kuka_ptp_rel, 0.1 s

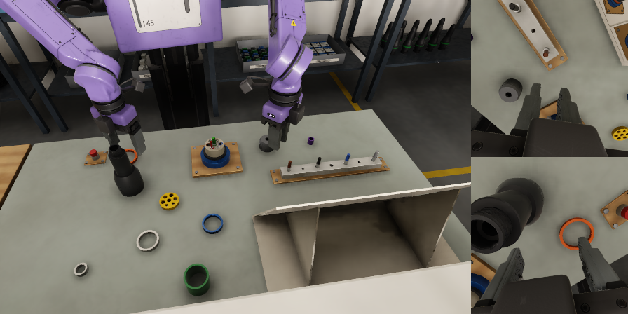R joints 134 24 30 113 -43 -54 102, 456 -165 91, 0 0 -100, -58 -82 0, 74. L joints 133 4 9 84 4 -59 67, 571 208 125, -1 -1 -100, 64 -77 0, 24. Torso joints 736. Base. Camera 1044 -5 601, -67 15 -72, 23 97 -2

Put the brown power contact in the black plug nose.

R: PTP_REL {A1 0.11, A2 0.13, A3 -0.08, A4 0.16, A5 -0.10, A6 0.07, A7 -0.02}
L: PTP_REL {A1 -1.61, A2 0.27, A3 -0.29, A4 -0.89, A5 -0.43, A6 0.93, A7 -0.73}
